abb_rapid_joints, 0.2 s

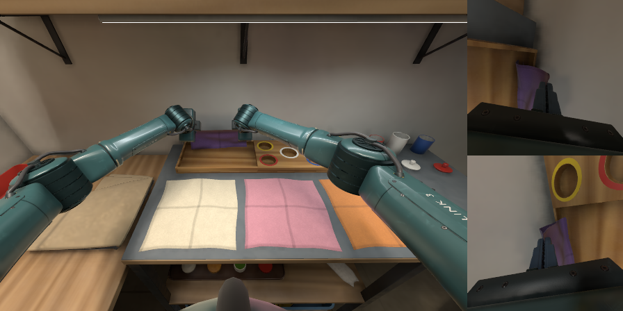R joints 81 2 -86 43 -140 51 147, 757 -40 114, 78 -1 -63, -63 -1 -78, 2. L joints 74 20 -72 58 -144 52 136, 756 161 112, 78 1 -63, 63 -1 78, 2. Torso joints 400. Base. Head 0 38. Camera 116 0 481, 79 0 -61, 0 -100 0
T_ROB_R: MoveAbsJ [81.3,2.2,-86.5,43.3,-139.5,51.4,147.1], vmax, fine, tool0;
T_ROB_R: g_MoveTo 2.0;
T_ROB_L: MoveAbsJ [74.1,20.0,-72.4,57.6,-143.9,52.2,136.5], vmax, fine, tool0;
T_ROB_L: g_MoveTo 1.9;
Set_torso [400.4];
Set_base [0.0,0.0,0.0];
Set_head [0.0,37.9];

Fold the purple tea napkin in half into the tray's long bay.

T_ROB_R: MoveAbsJ [80.6,4.1,-86.6,47.1,-139.5,53.7,148.4], vmax, fine, tool0;
T_ROB_R: g_MoveTo 0.0;
T_ROB_L: MoveAbsJ [72.9,21.6,-72.4,60.7,-143.7,54.3,137.5], vmax, fine, tool0;
T_ROB_L: g_MoveTo 0.0;
Set_base [0.0,-0.2,0.0];
